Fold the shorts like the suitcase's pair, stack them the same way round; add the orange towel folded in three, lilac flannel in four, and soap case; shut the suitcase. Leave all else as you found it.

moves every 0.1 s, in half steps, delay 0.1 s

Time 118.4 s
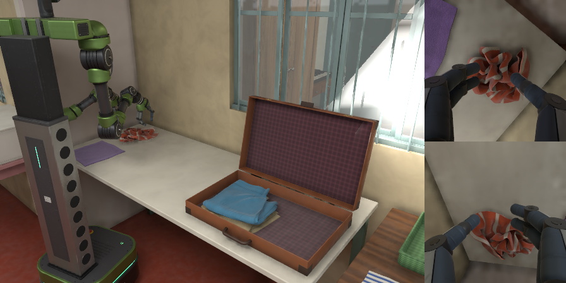C523 R395689787513598515432520429045t500469645i512530647m488530647e366664684 L341690813504598518530481594044t500531645i512470647m488470646e273664730

R508508559496486505500 L510510543496506505500i500499500m500499500
R508512568494486506500 L511514549496508505500
R507516569492484507500 L511518549494508506500
R506520567494484506500 L511522549493510504500
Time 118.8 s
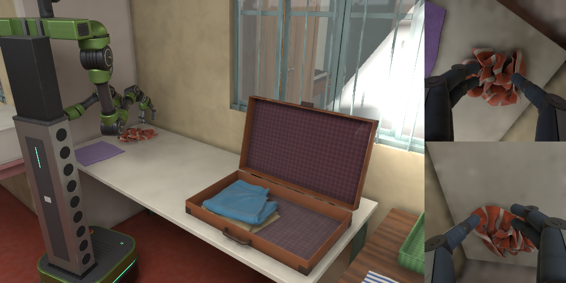C523 R396691797509599513437516424045t500469645i512530647m488530647e368662696 L343692821502599515534485593046t500532645i512469647m488469646e278662737

R506522564494482506500t500501500i500499500m500499500 L512524547493510504500t500501500i500499500m500499500
R507528561494482506500 L511526545496510505500
R507530561494482506500 L512528542496510505500i500499500
R505534558492482507500 L511532540494510506500
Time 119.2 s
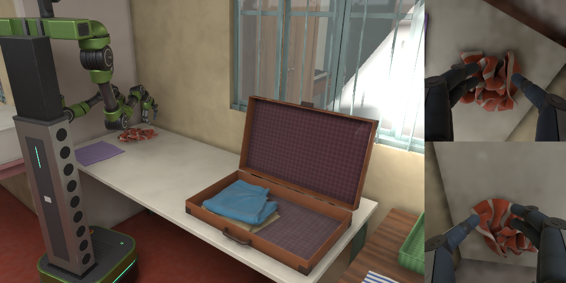C523 R398696809504600509446510416043t500469645i512530647m488530647e371658707 L345697829500599511540490591047t500533645i512469647m488468646e283660744

R505538558492482507500 L509534539493510504500t500501500i500499500m500499500
R505540555494482506500 L509538534493508504500
R505544551494482506500 L508542533495508503500i500499500
R504548545494484506500 L508546528495508503500
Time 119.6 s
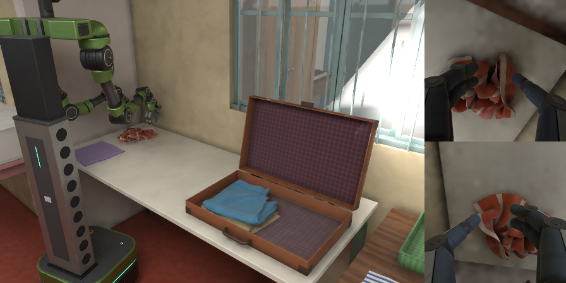C523 R399704820499600504455503411043t500469645i512529647m488530647e374653718 L347703837497600507546495589048t500533645i512468647m488468646e287658750

R502552538494484506500 L506546522495508503500
R502546529496488505500 L505540516496506500500
R501536521498490504500 L502530511497504499500
R499520510 L500518504
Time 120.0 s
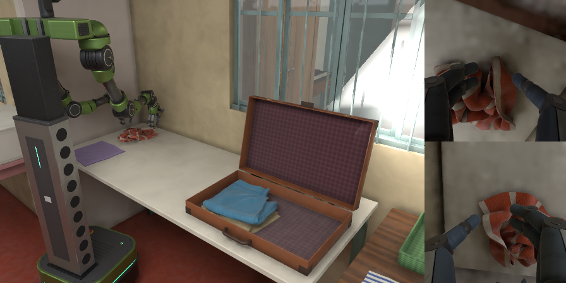C523 R399713827496600500464498407043t500469645i512529647m488530647e376648727 L348712841496600504550499587049t500533645i512468647m488468646e289656754

L500506500500502500500
hold
hold
hold
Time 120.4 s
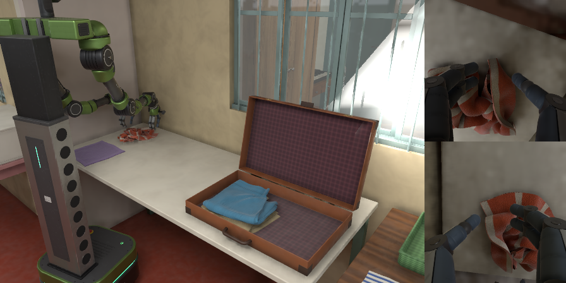C523 R399714828495600499465498406043t500469645i512529647m488530647e377647727 L348713841496600503551499586049t500533645i512468647m488468646e290656755

R499504498 L499504498
R499508498500502500500 L499510498
R499514498 L501518497500502500500
R500518500499502498500 L502524496
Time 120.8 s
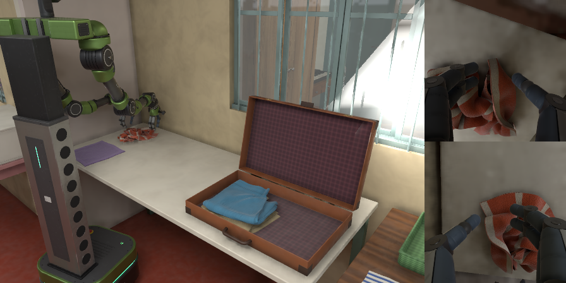C523 R399716828495600500465498407043t500469645i512529647m488530647e377647728 L348715841496600503551499586049t500533645i512468647m488468646e290656755

R502520499497502499500 L502528496
R502520499 L502528496503502501500
R502520499500504500500 L501518497
R499520498499504498500 L501508497
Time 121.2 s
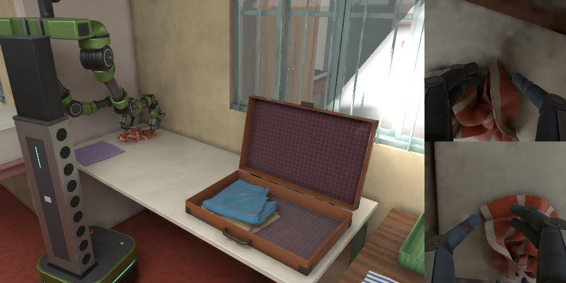C523 R399720828495600498463497407043t500469645i512529647m488530647e377646729 L349720841495600504552499585049t500533645i512468647m488468646e290656755

R499514498
hold
hold
hold
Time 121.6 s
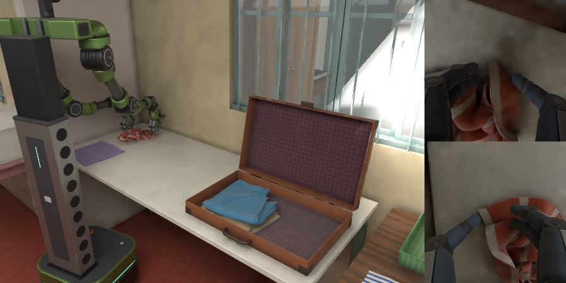C523 R399722828496600498462496407043t500469645i512529647m488530647e377645730 L349720841495600504552499585049t500533645i512468647m488468646e290656755

hold
Lt500495499i500504499m500504499
Lt500498500i500502500m500502500
Lt500493499i500506499m500505499
Lt500498501i500502501m500502501
L498498497t500495500i500504500m500504500
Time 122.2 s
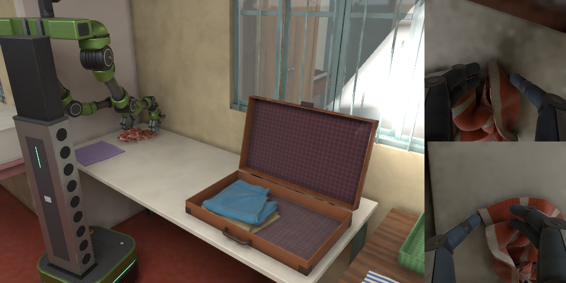C523 R399722828496600498462496407043t500469645i512529647m488530647e377645730 L349720841495600504552499585039t500528645i512472646m488472646e290656755

Lt500488497i500510498m500510498
Lt500498500i500502500m500502500
L498498497t500491498i500508499m500507499
Lt500503502i500499501m500500501
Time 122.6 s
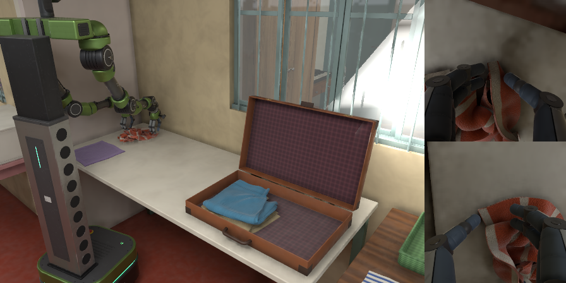C523 R399722828496600498462496407043t500469645i512529647m488530647e377645730 L349720841495600504552499585028t500522644i512477646m488477645e290656755

Lt500498500i500502500m500502500
Lt500505502i500498501m500498501
Lt500500501i500501500m500500501
L498498497t500493498i500505499m500505499
Lt500497500i500504500m500504500
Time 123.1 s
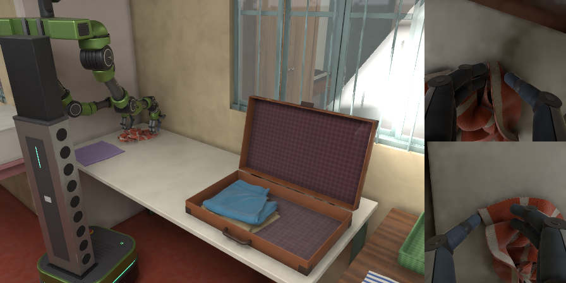C523 R399722828496600498462496407043t500469645i512529647m488530647e377645730 L349720841495600504552499585024t500520645i512480646m488479646e289656754

Lt500491497i500507498m500507498
Lt500501501i500500501m500501501
Lt500494498i500504499m500504499
L498500497t500484493i500513495m500513495
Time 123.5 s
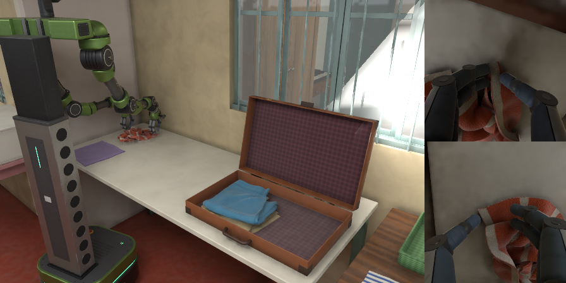C523 R399722828496600498462496407043t500469645i512529647m488530647e377645730 L348720840495600504552499585015t500516644i512483646m488483646e289656754

Lt500474486i500522491m500521491
Lt500481490i500517493m500516493
Lt500493497i500507498m500509497
Lt500497500i500504499m500506499
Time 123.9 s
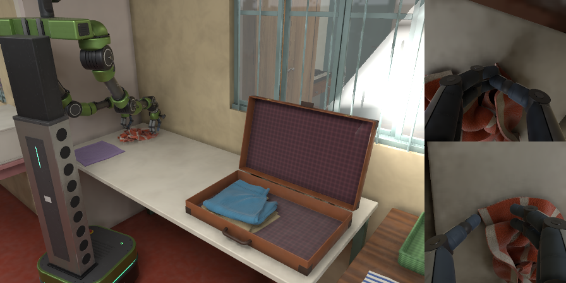C523 R399722828496600498462496407043t500469645i512529647m488530647e377645730 L348720840495600504552499585000t500501638i512496642m488494642e289656754

L500498496t500498501i500503500m500504500
Lt500489495i500510496m500511496
Lt500487493i500512495m500512495
Lt500490495i500510496m500510496
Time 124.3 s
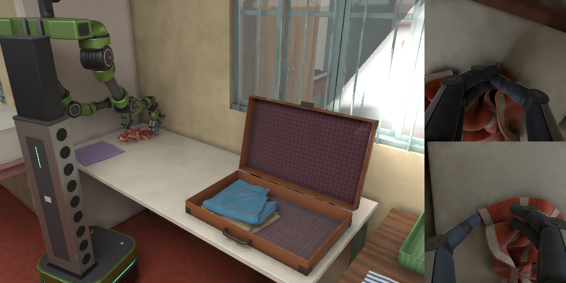C523 R399722828496600498462496407043t500469645i512529647m488530647e377645730 L348720840495600504552499585000t500500639i512496643m488496643e289656754

Lt500485491i500515493m500515493
L498498497t500483489i500517491m500516491
Lt500483489m500516491
Li500516491m500516491
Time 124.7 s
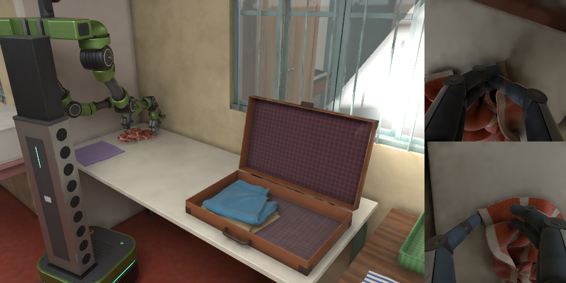C523 R399722828496600498462496407043t500469645i512529647m488530647e377645730 L348720840495600504552499585000t500498638i512498643m488498643e289656754

hold
Lt500484490
Lt500510507i500496504m500496504
Lt500508507i500497504m500498504
Lt500506506i500499503m500500503
Lt500501503i500503501m500504501
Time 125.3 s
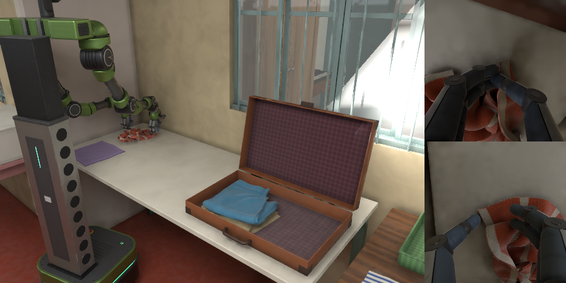C523 R399722828496600498462496407043t500469645i512529647m488530647e377645730 L348720840495600504552499585000t500502644i512496647m488496647e289656753

R499500498 Lt500499502i500504500
R499502498 Lt500493497i500509496m500510496
R499504498 Lt500481488i500519490m500520489
R499506498 Lt500472479i500527483m500528482
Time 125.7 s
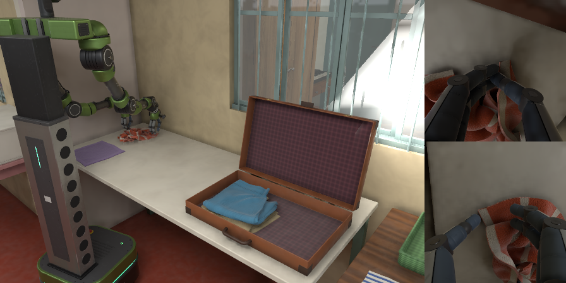C523 R399723828496600498462496407043t500469645i512529647m488530647e377645731 L348720840495600504552499585000t500500643i512498647m488498647e289656753

R499506498
R498506497 Lt500475482i500524485m500524485
R500506496 Lt500480485i500518488m500518488
R500506496 Lt500483488i500515491m500515491
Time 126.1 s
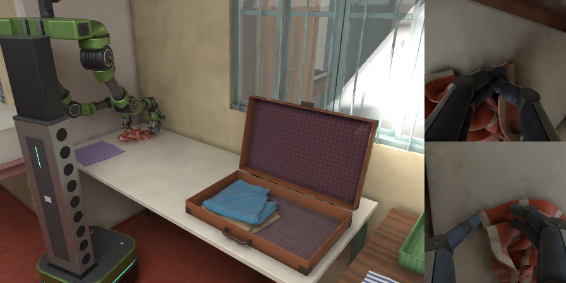C523 R399724828496600498462496407043t500469645i512529647m488530647e377645731 L348720840495600504552499585000t500491639i512507641m488508641e289656754

R499506498
R499504498
R499504498 Lt500483487
hold
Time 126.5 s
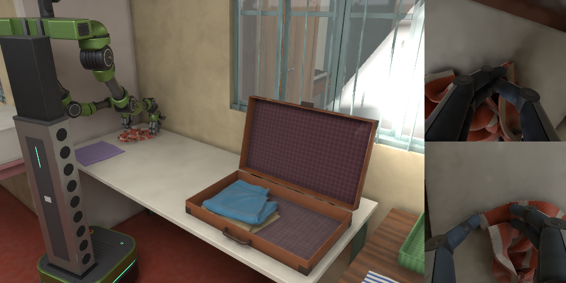C523 R399725828496600498462497407043t500470645i512530647m488530647e377644731 L348720840495600504552499585000t500492639i512507642m488508642e289656754

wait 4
R500504496498500501500
hold
R498506497497500502500t500502501i500497500m500497500
Rt500507499i500494499m500494499
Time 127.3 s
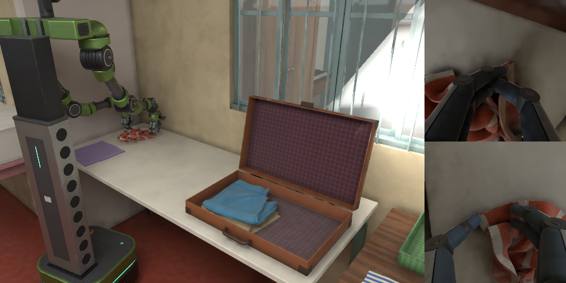C523 R399725828496600497462496408042t500470645i512529647m488529647e377644732 L348720840495600504552499585000t500492639i512507642m488508642e289656754

R499504494t500516496i500487497m500487497
R497506490t500526490i500479494m500479494
R497504490498500501500t500523490i500480494m500481494
Rt500513495i500487496m500488496
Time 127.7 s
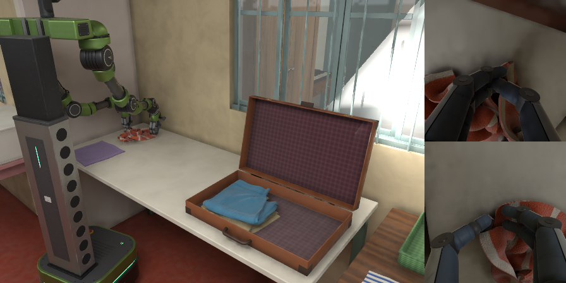C523 R399726828495600496462495408000t500494637i512510642m488511642e377644732 L348720840495600504552499585000t500492639i512507642m488508642e289656754

R499500494t500502501i500495500m500496500
R499500494497500499500t500496504i500501502m500501502
R498502492t500490506i500507504m500506504
Rt500485507i500512505m500511505
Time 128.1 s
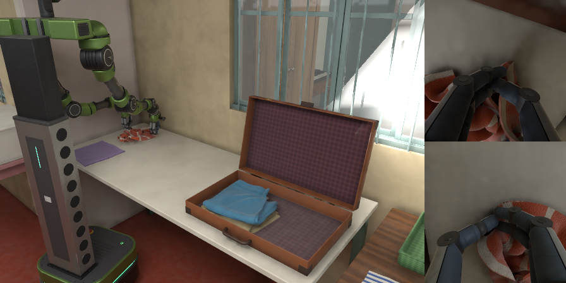C523 R399726827495600495462494408002t500491641i512509643m488510644e377644732 L348720840495600504552499585000t500492639i512507642m488508642e289656753

R498504492t500488506m500509504
R497506490t500491504i500510504m500508503
R497508490498500501500t500497502i500505503m500504502
R497508490t500502499i500500501m500498500
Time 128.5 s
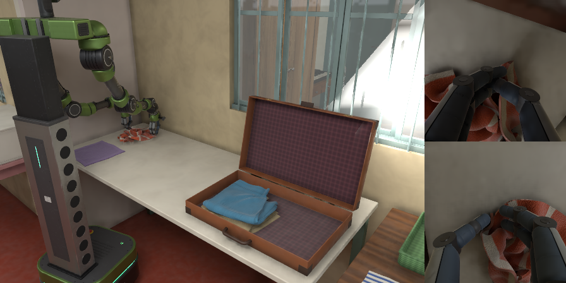C523 R399725827495600495462494408015t500483645i512515646m488516646e377644732 L348720839495600504552499585000t500492639i512507642m488508642e289656754

R497508490t500510496i500493498m500492498
Rt500518492i500487495m500485495
R498506492498500501500t500524487i500481492m500480491
R498504492t500523486i500481491m500480490
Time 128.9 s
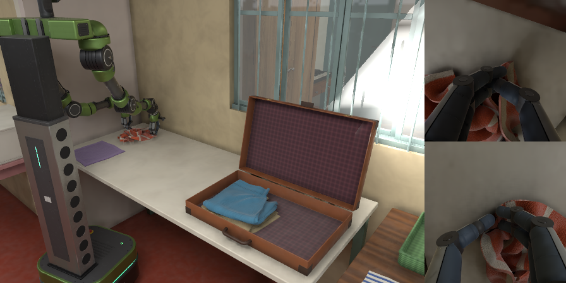C523 R398726826495600494462493408000t500492641i512508643m488509644e377645731 L348720840495600504552499585000t500492639i512507642m488508642e289656754

R498502492
Ri500483492m500481491
R498502492
R498504492498500501500t500522487
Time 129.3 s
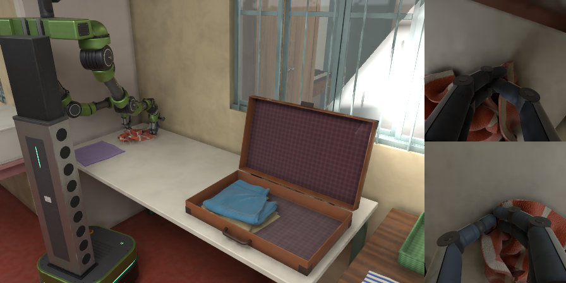C523 R398726825495600494462492408000t500493641i512505643m488509644e377645730 L348720840495600504552499585000t500492639i512507642m488508642e289656754

R498504492m500480491
R498504492
hold
R499506494i500484492
Rm500480490
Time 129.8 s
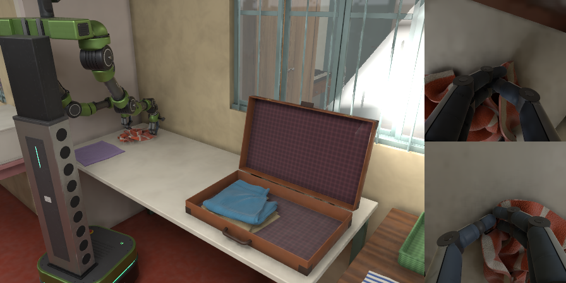C523 R398726825494600493462491408000t500492641i512505643m488508644e377645730 L348720840495600504552499585000t500492639i512507642m488508642e289656754

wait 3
L500496500500498500500t500484488i500514491m500514491
L500494500500496500500t500491494i500508495m500507495
L501494502500494500500t500511503i500490502m500489502
L501494502500492500500t500514506i500488504m500488504
L501494502500492500500t500522506i500481504m500480504
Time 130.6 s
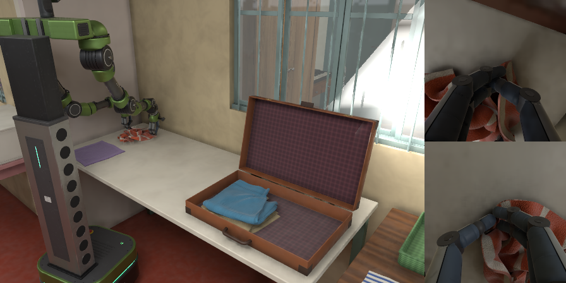C523 R398726825494600493462491408000t500492641i512505643m488508644e377645730 L348719840495600504550499587000t500494639i512504642m488505642e289656754

L501494502500492500500t500516507i500487505m500487505
L501494502500494500500t500523507i500479505m500479505
L501492502500494500500t500517507i500485506m500485506
L501492502502494499500t500526507i500477506m500477506
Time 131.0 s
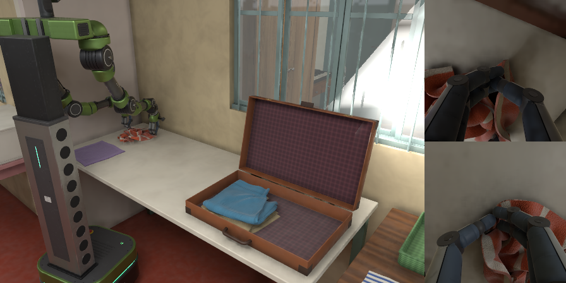C523 R398726825494600493462491408000t500492641i512505643m488508644e377645730 L348719841495600504546499589000t500495638i512503641m488503640e290656755

L501492502501494497500t500518507i500485506m500484506
L499494503499494498500t500527508i500476507m500476507
L499494503500492500500t500519508i500483507m500483507
L501494502500492500500t500528508i500476507m500476507
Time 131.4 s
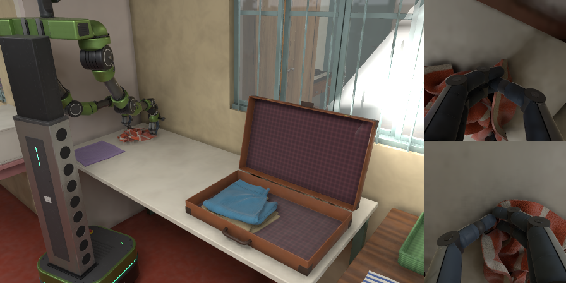C523 R398726825494600493462491408000t500492641i512505643m488508644e377645730 L349718841496600504542498591000t500496637i512503639m488504639e290655755

L501494502500494500500t500519508i500482507m500482507
L501492502500494500500t500528508i500475507m500475507
L501492502500494500500t500519508i500483507m500483507
L501492502500492500500t500526507i500477506m500476506
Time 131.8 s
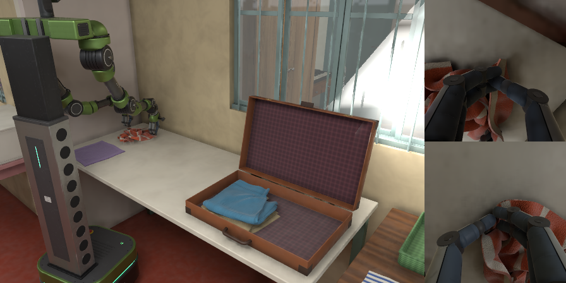C523 R398726825494600493462491408000t500492641i512505643m488508644e377645730 L349717842496600503538498592002t500510642i512491644m488491644e291655756

L501494502t500520502i500480502m500480502
L500496500500496500500i500484500m500484500
hold
Lt500503500
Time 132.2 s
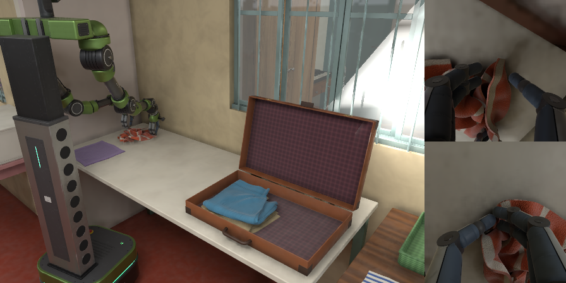C523 R398726825494600493462491408000t500492641i512505643m488508644e377645730 L349716842496600503535498594048t500534646i512468647m488468647e291655756

Lm500499500
hold
L499500498
L500504500
L500512500
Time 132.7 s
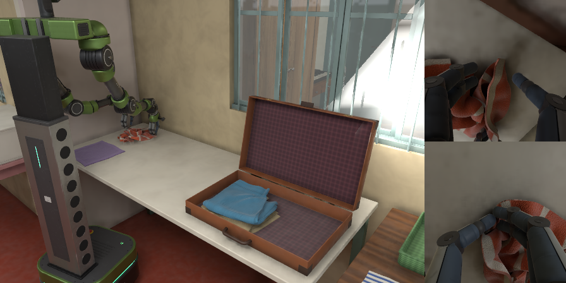C523 R398726825494600493462491408000t500492641i512505643m488508644e377645730 L349716842496600503535498594050t500534646i512467647m488467647e291655756

L501518502
L500526504502502499500
L501528506
L500530504
